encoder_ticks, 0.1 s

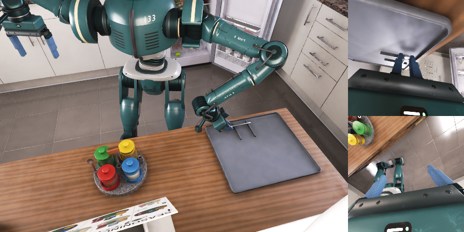R joints -4 120 34 123 -49 95 -135, 298 -292 376, 0 0 -100, 0 -100 0, 110. L joints 84 63 -128 125 60 -98 2, 244 399 23, -24 62 -75, -93 -36 0, 18. Torso joints 406. Base. Camera 908 258 785, -67 -10 -73, -13 99 -2
2007,3413,2435,3448,1490,3130,515,110,2998,2770,588,3467,2735,929,2075,18,406,0,0,2048

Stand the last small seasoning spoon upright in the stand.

2008,3412,2435,3449,1490,3131,515,110,3014,2783,593,3485,2743,912,2068,0,406,0,0,2048
